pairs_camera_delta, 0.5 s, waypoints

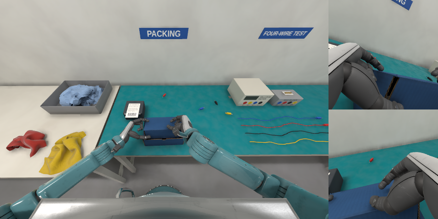R 32 72 541, -66 16 74, 46 -68 56, 9, tips 18 31 124, 15 66 125, 7 44 74. L -87 98 572, 91 6 40, 16 86 -49, 50, tips 15 -2 124, 15 -90 125, 6 -44 74. Base. Head 0 50. Camera 615, 0 -64 -77

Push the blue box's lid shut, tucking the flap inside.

R: position x=+0 y=+1 z=+1 rotation rx=-0.1 ry=+0.1 rz=+0.0 grip=+6 thumb thumb_x=-6 thumb_y=-6 thumb_z=+1 index index_x=+0 index_y=+0 index_z=+0 middle middle_x=+0 middle_y=+0 middle_z=+0 | L: position x=+0 y=+0 z=-6 rotation rx=-0.1 ry=+0.0 rz=-0.1 grip=+1 thumb thumb_x=+4 thumb_y=-1 thumb_z=+1 index index_x=+0 index_y=-4 index_z=+1 middle middle_x=+0 middle_y=+0 middle_z=+0
